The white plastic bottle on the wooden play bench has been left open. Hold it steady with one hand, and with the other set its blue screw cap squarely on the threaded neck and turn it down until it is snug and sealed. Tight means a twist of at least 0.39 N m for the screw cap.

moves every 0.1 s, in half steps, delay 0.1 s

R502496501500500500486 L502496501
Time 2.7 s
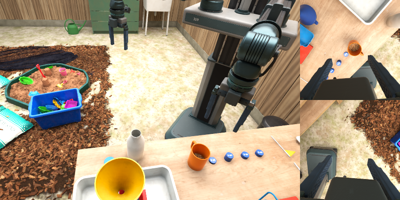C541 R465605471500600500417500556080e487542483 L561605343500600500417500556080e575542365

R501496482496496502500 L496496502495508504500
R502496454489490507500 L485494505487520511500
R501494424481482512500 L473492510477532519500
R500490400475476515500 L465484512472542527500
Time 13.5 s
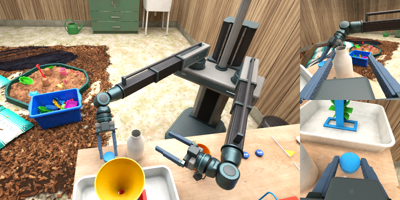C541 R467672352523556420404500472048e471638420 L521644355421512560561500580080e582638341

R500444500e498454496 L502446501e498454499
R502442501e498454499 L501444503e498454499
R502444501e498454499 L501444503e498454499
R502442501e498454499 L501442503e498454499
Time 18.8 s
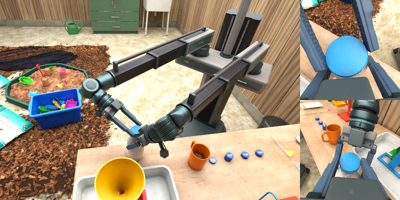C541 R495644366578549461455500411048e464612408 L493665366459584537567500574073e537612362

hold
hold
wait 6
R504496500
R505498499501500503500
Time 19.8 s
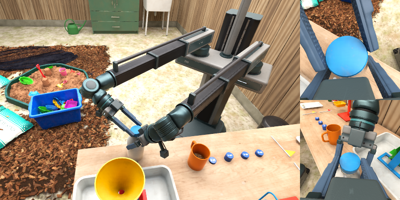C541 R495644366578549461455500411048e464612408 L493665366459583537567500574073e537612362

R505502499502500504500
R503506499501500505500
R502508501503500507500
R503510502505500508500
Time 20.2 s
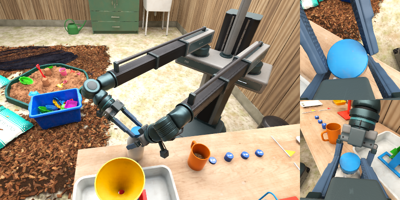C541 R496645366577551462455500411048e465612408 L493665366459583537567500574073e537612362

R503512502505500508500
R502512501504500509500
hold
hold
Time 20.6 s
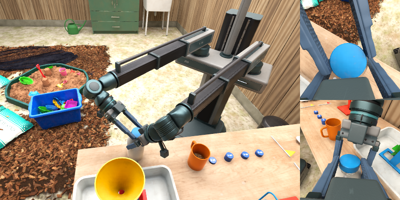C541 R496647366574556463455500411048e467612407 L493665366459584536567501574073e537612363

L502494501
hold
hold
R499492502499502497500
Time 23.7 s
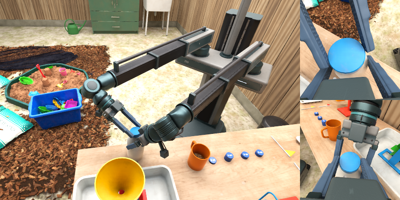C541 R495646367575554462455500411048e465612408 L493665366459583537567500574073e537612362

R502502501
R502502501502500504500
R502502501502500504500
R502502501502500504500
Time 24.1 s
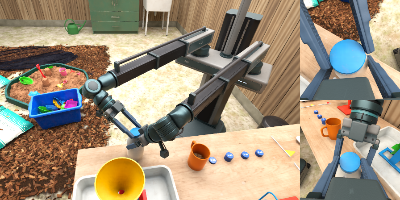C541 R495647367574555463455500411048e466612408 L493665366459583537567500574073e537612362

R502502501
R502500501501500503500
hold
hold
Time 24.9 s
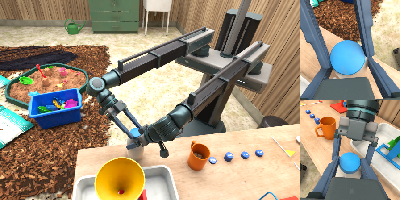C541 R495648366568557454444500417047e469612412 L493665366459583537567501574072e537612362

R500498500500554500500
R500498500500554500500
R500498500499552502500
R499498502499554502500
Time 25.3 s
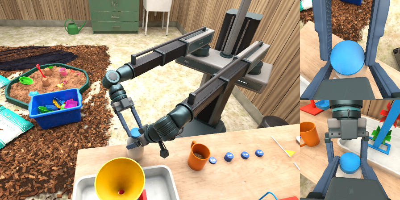C541 R495648366546557432417500445047e482612425 L493665366459583537567500574072e537612362

R499498502500554500500
R499498502500554500500
R499498502500552500500
R501498503502552501500
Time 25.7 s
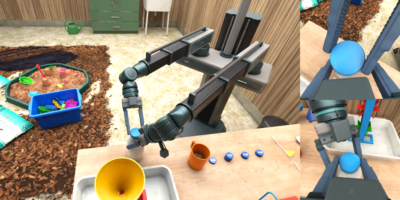C541 R495648366516557420402500480047e499612434 L493665366459583537567500574072e536612362

R501498503502552501500
R501498503502554501500
R501498503502554501500
R501498503500550500500
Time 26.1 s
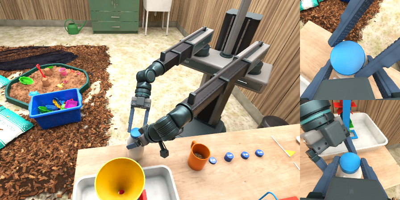C541 R494648366485557420402500519047e516612436 L493665366459584537567501574072e537612362

R501498503500544500500
R501498503500534500500
R501498503500520500500
hold
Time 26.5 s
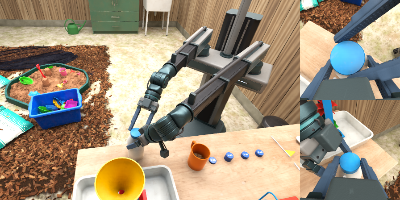C541 R494648366463557427411500546047e529612433 L494664366459583537567500574072e537612362

hold
hold
R502498504500500500510
hold
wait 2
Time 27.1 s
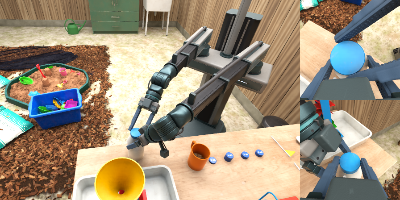C541 R494648366462558428412500547047e530612433 L494665366459584537567500574072e537612362

hold
R502496501
R502498501500490500500
R503500499502470501500
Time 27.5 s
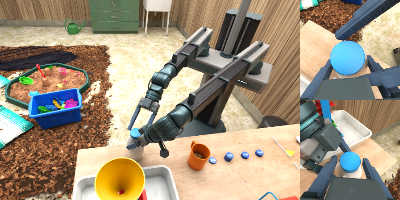C541 R494648366462558428411500546057e530612433 L493665366459584537567500574072e536612362

R500500500502452501500
R501498498500438500500
R503496499498432499500
R504494500498428499500
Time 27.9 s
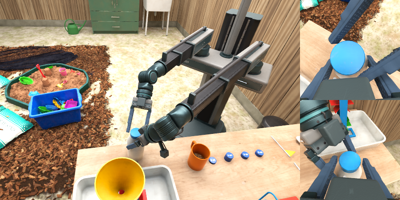C541 R494649366490559420401500513057e518612436 L493665366459584537567500574072e536612362

R506494501497428501500
R506494501497428501500
R506494501497428501500
R503496502500428500500
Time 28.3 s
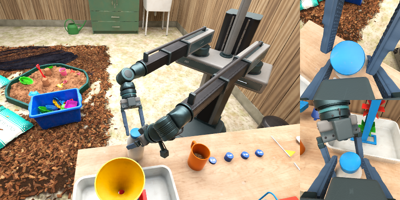C541 R495649366530558424407500463057e496612433 L493665366459584537567500574072e536612362

R502496504500428500500
R502496504500430500500
R505496503500436500500 L502496501
R505496503501446498500
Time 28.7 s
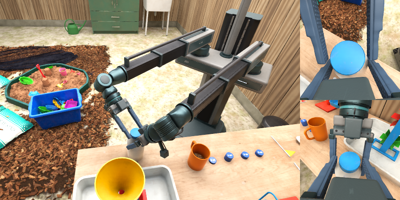C541 R495648366563558448436499423057e475612419 L493665366459584537567500574072e536612362

R505496503501462498460
R502494504500482500460
R502494504500494500460
R503494502500500500500
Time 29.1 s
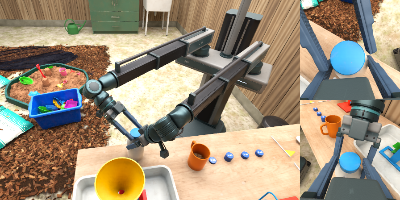C541 R495649367573557463455500410057e467612407 L493665366459583537567500574072e537612362

hold
R502496501500500500490
R502496501500508500490
R502496501502524501490
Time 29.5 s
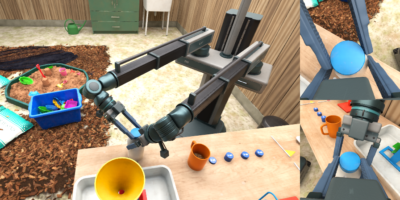C541 R495649366573557463455500410047e467612407 L493665366459583537567500574072e537612362

R502496501502538501500
R502496501502546501500
R503496499502552501500
R503496499502554501500
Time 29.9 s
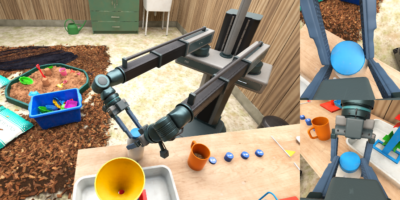C541 R495649366561558445433500426047e473612417 L493665366459584537567500574072e537612362

R503496499502554501500
R500498500502554501500
R500498500502554501500
R500498500502554501500
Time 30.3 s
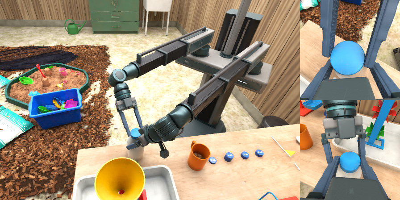C541 R495649366539558428412500453047e488612429 L493665366459584537567500574072e537612362

R501498498502554501500
R501498498502554501500
R500498500502554501500
R500498500503554499500
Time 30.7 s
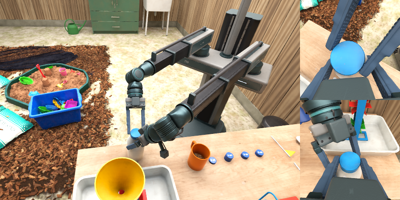C541 R494649366505558419400500494047e505612436 L493665366459584537567500574072e536612362

R500498500501552498500
R500498500503554499500
R500498500501548498500
R503498499501540498500
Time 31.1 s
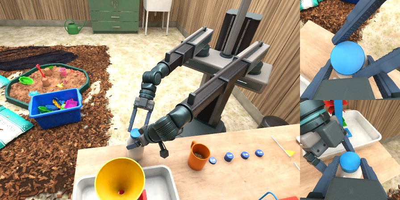C541 R494649366474558423405500532047e522612435 L493665366459584537567500574072e536612362

R501498498500528500500
hold
hold
hold
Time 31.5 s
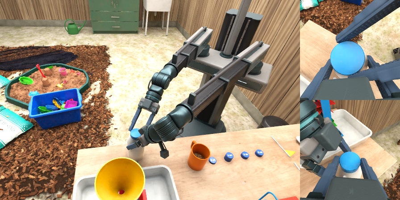C541 R494649366462558428412500547047e530612432 L493665366459584537567500574072e537612362

R502498501501500498510
hold
hold
hold
R500496500500500500500
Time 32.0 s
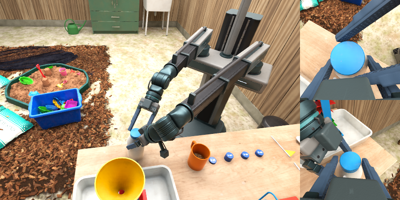C541 R494649366462559428412500547057e530612432 L493665366459583537567500574072e536612362

hold
R502494501500490500500
R502494501500470500500
R502494501500452500500
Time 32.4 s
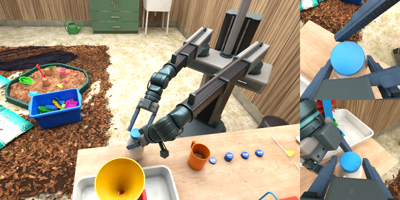C541 R494649366466559427409500542057e529612432 L493665366459583537567500574072e537612362

R502494501500440500500
R504494500499432502500
R504494500499428502500
R504494500498428499500
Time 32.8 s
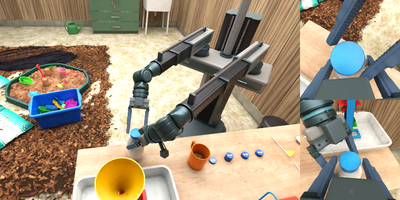C541 R494649366500558419400500500057e513612436 L493665366459583537567500574072e537612362

R503494502498428499500
R503494502500428500500
R505494503500428500500
R505494503500428500500
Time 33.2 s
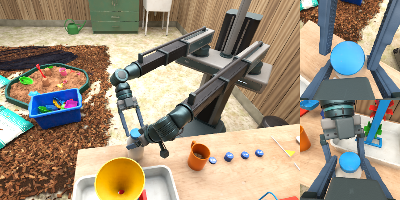C541 R495649366540558429413500451057e490612430 L493665366459583537567500574072e537612362

R504494505500430500500
R505496503500436500500
R505496503500446500500
R505496503500462500460
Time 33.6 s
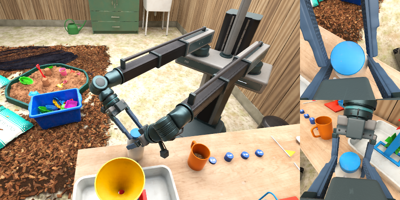C541 R495649366568558455445500417057e471612414 L493665366459584537567500574072e537612362

R502494504500482500460
R502494501500496500460
R502496501
R502496501
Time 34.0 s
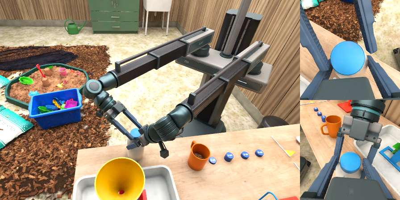C541 R495648367573557463456500410052e467612407 L493665366459583537567500574072e537612362

R502496504502500501460
R502496501502500501490
R502496501502500501490
R502496501502508501490
R502496501502522501500
R502498501502538501500
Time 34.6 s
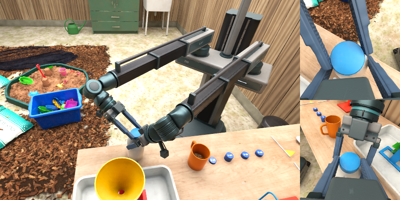C541 R495648366573557462454500411047e467612408 L493665366459583537567500574072e537612362

R502498501502548501500
R502498501502552501500
R502498501502554501500
R500498500503554499500
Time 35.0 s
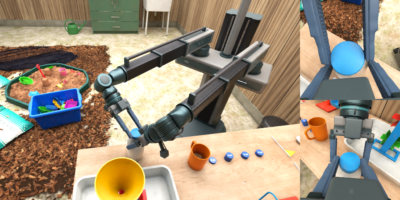C541 R495649366558558442429499429047e477612420 L493665366459584537567501574072e537612362

R500498500503554499500
R500498500503554499500
R500498500503554499500
R500498500503554499500
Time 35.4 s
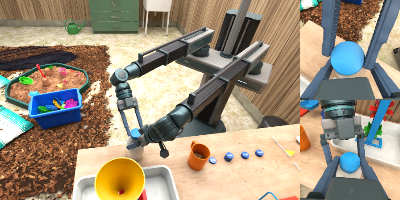C541 R495649366532558425408500461047e492612431 L493665366459584537567500574072e536612362

R500498500503554499500
R500500500503554499500
R500500500503554499500
R500500500503554499500
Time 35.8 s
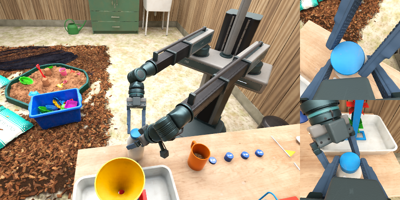C541 R494649366501558419400500498047e509612436 L493665366459584537567500574072e536612362

R500500500501556498500
R500500500501552498500
R500498500501544498500
R499498502499530497500
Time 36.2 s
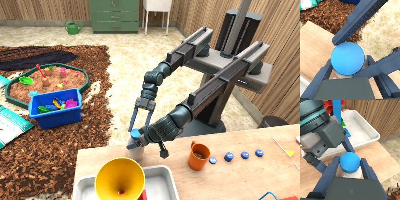C541 R494649366472558424406499534047e525612434 L494665366460584537568500573072e536612362

hold
hold
hold
R500498500501506498514 L500496500500494500510
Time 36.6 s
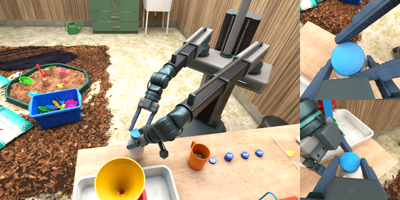C541 R494649366464558427410499544047e529612433 L494665366460584537569500573072e536612362

hold
hold
hold
hold
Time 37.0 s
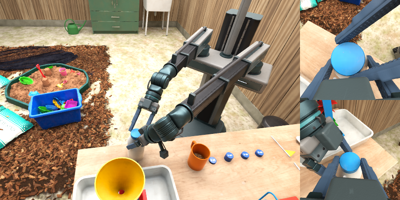C541 R494649366463559428411499545049e530612432 L493665366460584537568500573074e536612362

hold
R505494508 L507494500
R511492521497502501500 L518492490502500501500
R520488537 L532490475503500502500
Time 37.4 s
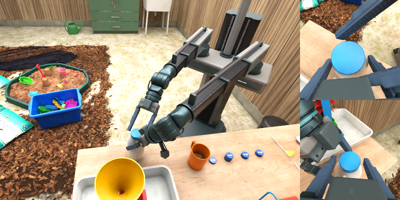C541 R494649367463559428411500546061e530612432 L494665365459583537567500574080e537612362

R529486552496500502500 L543486463504500505500
R533484562495500504519 L550484455506500506500
R534484564493500503500 L554484453507500509500
R529484557493500503500 L546484458507500509500
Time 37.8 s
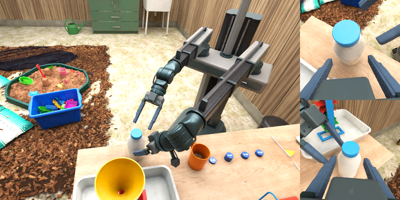C541 R500647377461556427412500547061e536612443 L503663357456580540567500574080e545612354

R524486545496500502500 L537486469506500506500
R516490528496500502500 L523488481
hold
R501496503500500500500 L503496499
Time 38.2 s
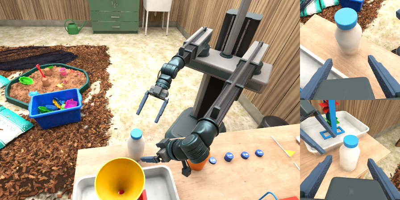C541 R504645385460553425411500547080e542612453 L510661351453577543567500574080e554612346

hold
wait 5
R502496504
hold
hold
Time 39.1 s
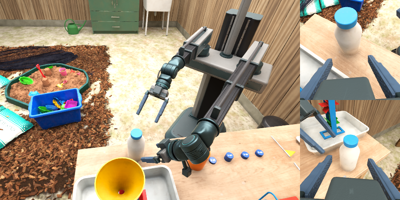C541 R504645385460553425411500547080e542612454 L510661351453577542567500574080e554612346

hold
hold
hold
hold
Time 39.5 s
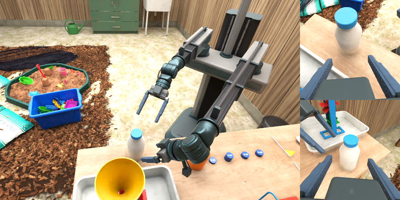C541 R504645385460553425411500547080e542612454 L510661351453577542567500574080e554612346

hold
hold
hold
hold
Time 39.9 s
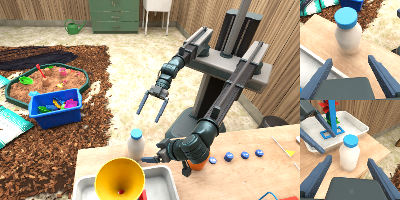C541 R504645385460553425411500547080e542612454 L510661351453577542567500574080e554612346

done
